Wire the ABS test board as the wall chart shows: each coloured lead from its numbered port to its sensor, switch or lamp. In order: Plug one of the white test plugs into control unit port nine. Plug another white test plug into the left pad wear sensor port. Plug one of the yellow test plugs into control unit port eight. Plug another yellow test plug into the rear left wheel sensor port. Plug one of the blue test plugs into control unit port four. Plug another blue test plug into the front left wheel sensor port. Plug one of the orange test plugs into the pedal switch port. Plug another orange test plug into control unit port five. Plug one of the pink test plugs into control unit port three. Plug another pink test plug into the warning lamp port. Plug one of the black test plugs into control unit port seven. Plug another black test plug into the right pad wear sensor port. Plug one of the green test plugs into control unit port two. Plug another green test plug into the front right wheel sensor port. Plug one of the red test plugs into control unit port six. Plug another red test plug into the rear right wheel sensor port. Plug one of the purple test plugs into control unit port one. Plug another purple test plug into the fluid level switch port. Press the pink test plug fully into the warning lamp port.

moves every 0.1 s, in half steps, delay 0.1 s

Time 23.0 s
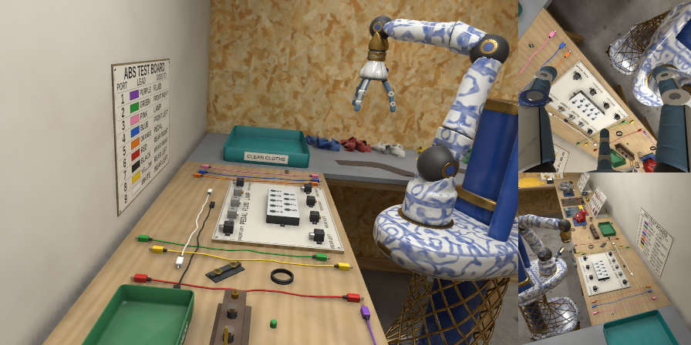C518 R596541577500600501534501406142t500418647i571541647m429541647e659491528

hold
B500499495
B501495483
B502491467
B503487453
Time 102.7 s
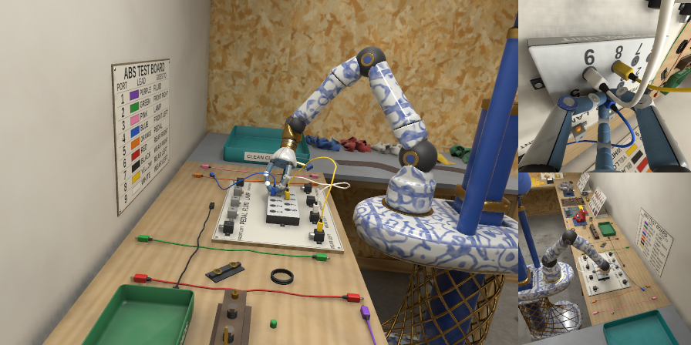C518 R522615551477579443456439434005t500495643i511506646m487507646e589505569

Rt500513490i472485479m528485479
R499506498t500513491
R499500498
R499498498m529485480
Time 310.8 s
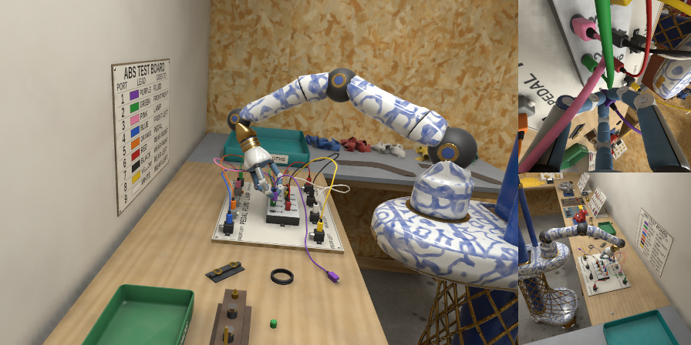C518 R517608517547578459558438447006t500493643i513505645m489504646e559523526

R501516502
R500504500500500500500
hold
hold
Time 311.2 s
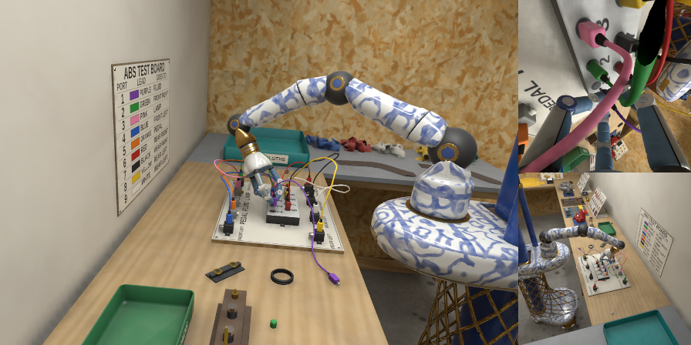C518 R517610517547578459558438447005t500494643i513504645m488504646e559524526

hold
hold
R500500500501500502500
R499500498
R499504498
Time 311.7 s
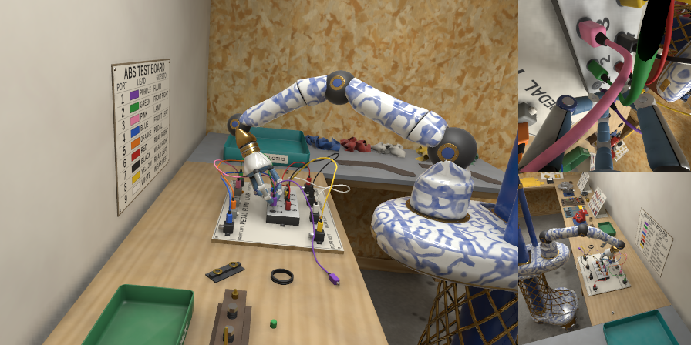C518 R517610517546579460558439447005t500494643i513504645m488504646e559523526

R499510498
R500512500
R500512500
R500508500
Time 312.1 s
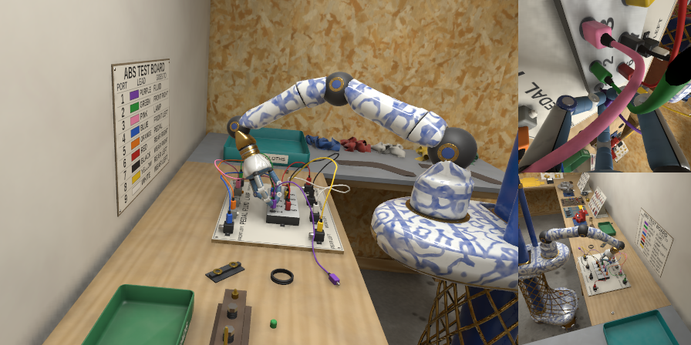C518 R517612517546579460558439447005t500494643i513504645m488504646e558525526

R502506499
hold
hold
hold
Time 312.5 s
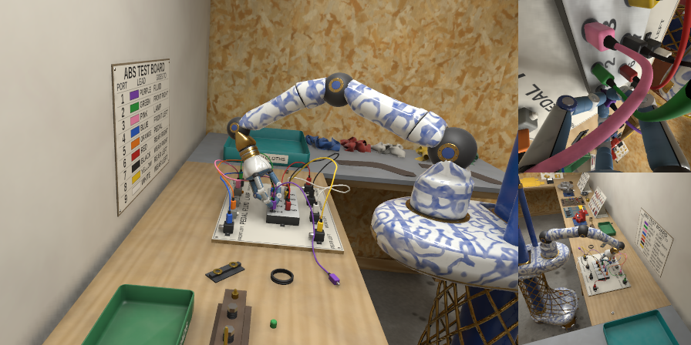C518 R517612517546579460558439447005t500494643i513505645m488504646e558525526

R502502499498500504500
R504504499497500507500
R504512499
R502520499
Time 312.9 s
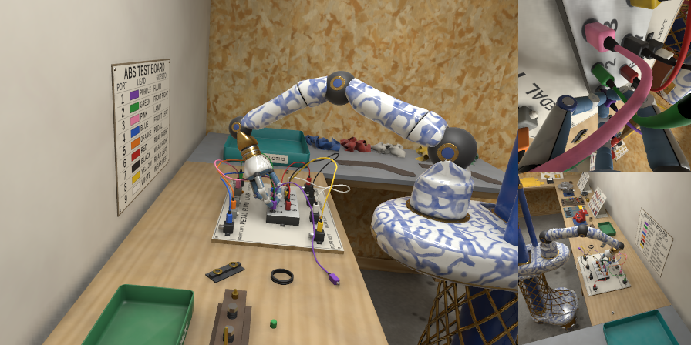C518 R517613517544580459560440447005t500494643i513505645m489505646e560524527

R502526499
R502530499
hold
hold
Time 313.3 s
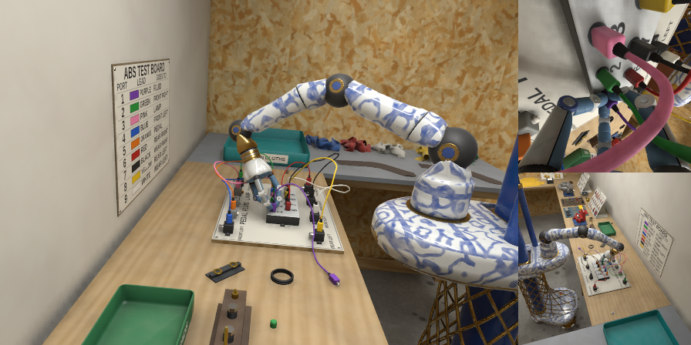C518 R517615518544580459560440448004t500497641i513507646m488506646e559526527

R505508497
R505502497
R503502498
hold
